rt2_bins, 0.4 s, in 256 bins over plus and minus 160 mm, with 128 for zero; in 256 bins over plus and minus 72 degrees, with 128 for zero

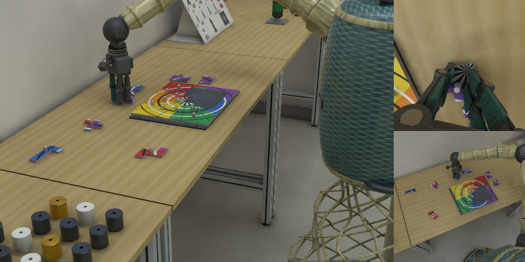R 824 -329 28, 0 1 -100, 62 -79 -1, 27. Base. Camera 484 1478 747, 4 -90 -43, -100 -4 -1

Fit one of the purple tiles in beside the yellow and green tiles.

0 128 128 128 129 128 128 239 128 128 128
